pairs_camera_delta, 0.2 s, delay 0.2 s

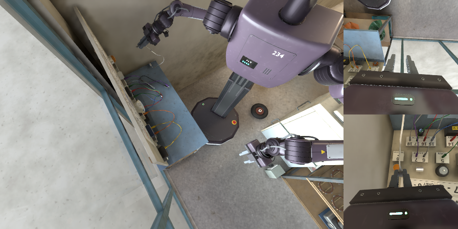R -186 -412 970, -74 45 51, 44 89 -14, 11. L 360 213 802, -22 43 87, 46 84 -30, 30. Base. Camera 1125, -4 -32 -95

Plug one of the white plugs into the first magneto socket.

R: position x=-5 y=-35 z=-102 rotation rx=-1.8 ry=-20.8 rz=-8.6 grip=-11 | L: position x=+0 y=+0 z=+0 | base forward=+0 left=+0 turn_left=+0.0
